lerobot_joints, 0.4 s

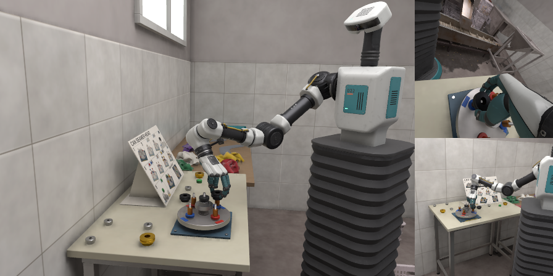R joints 45 13 59 48 -107 -87, 549 -241 955, 0 0 -100, -2 100 0, 40, tips 15 20 124, 24 74 125, 7 75 126, -10 43 56, -22 42 51. Torso joints 450. Base. Camera 1269 578 1379, -62 -76 -20, -78 63 2
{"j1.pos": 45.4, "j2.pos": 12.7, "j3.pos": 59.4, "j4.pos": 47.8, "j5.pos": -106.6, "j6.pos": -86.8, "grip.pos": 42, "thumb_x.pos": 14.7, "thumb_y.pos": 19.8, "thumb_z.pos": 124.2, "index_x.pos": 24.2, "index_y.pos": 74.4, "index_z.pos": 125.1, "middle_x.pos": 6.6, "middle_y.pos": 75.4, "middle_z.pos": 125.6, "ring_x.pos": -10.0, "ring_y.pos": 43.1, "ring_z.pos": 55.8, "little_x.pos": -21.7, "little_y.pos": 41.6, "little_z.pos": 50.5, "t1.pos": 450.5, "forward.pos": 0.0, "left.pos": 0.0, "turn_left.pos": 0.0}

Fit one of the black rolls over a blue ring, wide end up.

{"j1.pos": 45.4, "j2.pos": 12.3, "j3.pos": 55.7, "j4.pos": 46.7, "j5.pos": -103.9, "j6.pos": -89.5, "grip.pos": 26, "thumb_x.pos": 15.5, "thumb_y.pos": 30.2, "thumb_z.pos": 122.7, "index_x.pos": 23.6, "index_y.pos": 69.6, "index_z.pos": 124.4, "middle_x.pos": 6.5, "middle_y.pos": 69.2, "middle_z.pos": 124.2, "ring_x.pos": -10.2, "ring_y.pos": 43.4, "ring_z.pos": 55.7, "little_x.pos": -21.0, "little_y.pos": 40.8, "little_z.pos": 51.1, "t1.pos": 450.5, "forward.pos": 0.0, "left.pos": 0.0, "turn_left.pos": 0.0}
